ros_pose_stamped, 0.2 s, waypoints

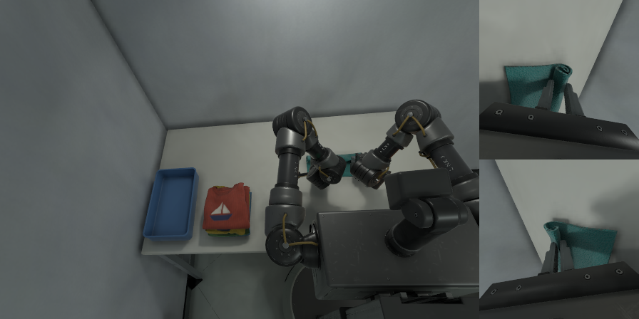R 527 -84 28, 78 5 -62, -63 1 -78, 7. L 529 89 35, 76 -9 -64, 64 -1 77, 22. Base. Camera -127 278 1074, 55 13 -83, 1 -99 -14
right_pose: {position: {x: 0.5269, y: -0.0837, z: 0.0282}, orientation: {x: -0.642, y: 0.633, z: -0.288, w: 0.324}}
right_gripper: {position: 0.0066}
left_pose: {position: {x: 0.5292, y: 0.0894, z: 0.0345}, orientation: {x: 0.657, y: 0.623, z: 0.274, w: 0.325}}
left_gripper: {position: 0.0218}
base: {forward: 0.0000, left: 0.0000, turn_left: 0.000}

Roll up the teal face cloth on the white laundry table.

right_pose: {position: {x: 0.5269, y: -0.0836, z: 0.0279}, orientation: {x: -0.642, y: 0.633, z: -0.288, w: 0.323}}
right_gripper: {position: 0.0051}
left_pose: {position: {x: 0.5274, y: 0.0896, z: 0.0371}, orientation: {x: 0.657, y: 0.629, z: 0.268, w: 0.317}}
base: {forward: -0.0001, left: 0.0000, turn_left: 0.000}
